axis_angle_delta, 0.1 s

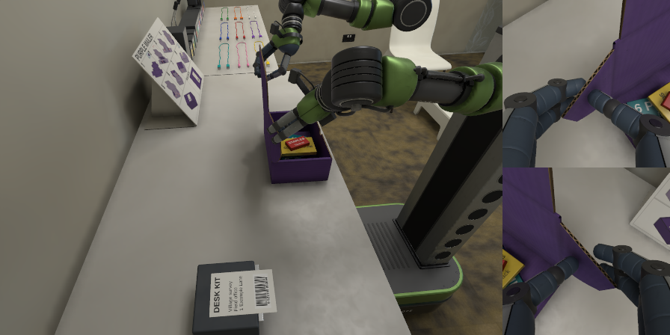R 594 -159 201, 63 28 -72, 58 -78 21, 16, tips 0 -17 144, 12 16 146, -12 17 146. L 597 145 201, 63 -29 -72, -59 -78 -20, 4, tips 0 10 142, 12 -8 143, -12 -15 145. Base. Camera 683 651 571, -3 -73 -68, -100 8 -3

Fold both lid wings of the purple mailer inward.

right position: -1.0 0.2 -0.1; rotation: 0.08 0.17 -0.98 11.2; gripper: 2.2; thumb: 0.0 -0.3 0.2; index: 0.0 0.2 0.1; middle: 0.0 0.2 0.1
left position: -0.9 -0.2 -0.1; rotation: -0.08 0.14 0.99 11.2; gripper: 0.2; thumb: 0.0 0.1 0.2; index: 0.0 -0.3 0.2; middle: 0.0 0.5 -0.1
base: 0.0 0.0 0.0
